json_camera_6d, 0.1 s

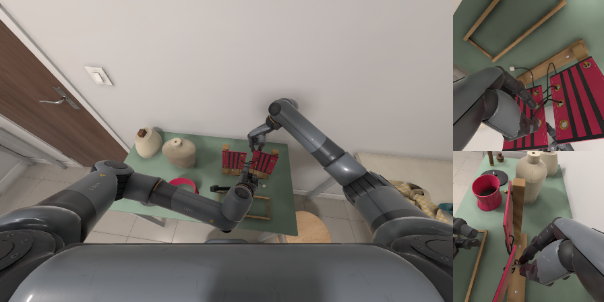R 135 1 696, 6 89 46, -87 -18 47, 0, tips 16 39 124, 24 52 125, 6 45 65, -13 42 57. L 91 76 637, 23 -73 64, -30 -68 -67, 5, tips 17 -32 124, 25 -62 125, 6 -44 75, -13 -41 66. Head 0 56. Camera 1575, 0 -56 -83
{"right": {"position": [0.135, 0.001, 0.696], "rotation": [-0.497, 0.424, -0.757, -0.866, -0.182, 0.466], "gripper": 0.000, "thumb": [0.016, 0.039, 0.124], "index": [0.024, 0.052, 0.125], "middle": [0.006, 0.045, 0.065], "ring": [-0.013, 0.042, 0.057]}, "left": {"position": [0.091, 0.076, 0.637], "rotation": [-0.926, 0.036, 0.376, -0.299, -0.679, -0.671], "gripper": 0.005, "thumb": [0.017, -0.032, 0.124], "index": [0.025, -0.062, 0.125], "middle": [0.006, -0.044, 0.075], "ring": [-0.013, -0.041, 0.066]}, "head": [-0.001, 0.972]}

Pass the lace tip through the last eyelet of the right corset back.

{"right": {"position": [0.137, -0.033, 0.693], "rotation": [-0.485, 0.493, -0.723, -0.871, -0.200, 0.448], "gripper": 0.000, "thumb": [0.017, 0.046, 0.121], "index": [0.023, 0.044, 0.122], "middle": [0.006, 0.045, 0.065], "ring": [-0.013, 0.042, 0.057]}, "left": {"position": [0.068, 0.066, 0.627], "rotation": [-0.928, 0.058, 0.367, -0.302, -0.692, -0.656], "gripper": 0.005, "thumb": [0.017, -0.032, 0.124], "index": [0.025, -0.061, 0.125], "middle": [0.006, -0.044, 0.074], "ring": [-0.013, -0.041, 0.066]}, "head": [-0.001, 0.972]}
